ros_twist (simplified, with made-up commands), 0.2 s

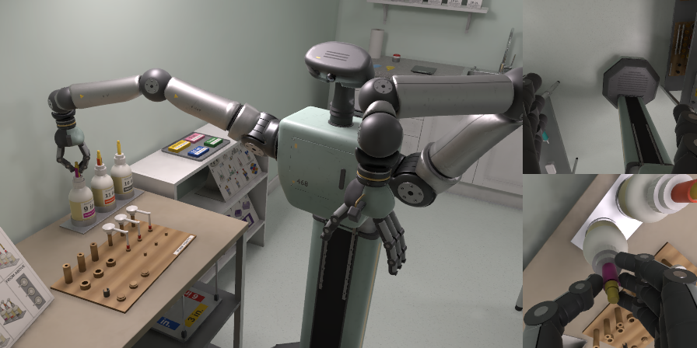R 310 -836 225, -6 5 -100, -82 56 8, 13, tips 0 -15 145, 23 14 146, 0 16 147, -23 12 146. L 425 234 420, 0 0 -100, 0 -100 0, 126, tips 0 76 145, 23 -74 147, 0 -74 147, -23 -74 147. Base. Camera 1174 481 940, -75 -49 -44, -56 82 5

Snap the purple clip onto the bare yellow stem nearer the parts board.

right_twist: {linear: {x: 0.000, y: 0.000, z: 0.000}, angular: {x: 0.00, y: 0.00, z: 0.00}}
right_gripper: {position: 0.000}
right_thumb: {thumb_x: 0.000, thumb_y: -0.013, thumb_z: 0.005}
right_index: {index_x: 0.000, index_y: 0.000, index_z: 0.000}
right_middle: {middle_x: 0.000, middle_y: 0.015, middle_z: 0.005}
right_ring: {ring_x: 0.000, ring_y: 0.000, ring_z: 0.000}
left_twist: {linear: {x: 0.000, y: 0.000, z: 0.000}, angular: {x: 0.00, y: 0.00, z: 0.00}}
left_gripper: {position: 0.126}
left_thumb: {thumb_x: 0.000, thumb_y: 0.000, thumb_z: 0.000}
left_index: {index_x: 0.000, index_y: 0.000, index_z: 0.000}
left_middle: {middle_x: 0.000, middle_y: 0.000, middle_z: 0.000}
left_ring: {ring_x: 0.000, ring_y: 0.000, ring_z: 0.000}
cmd_vel: {linear: {x: 0.000, y: 0.000}, angular: {z: 0.00}}
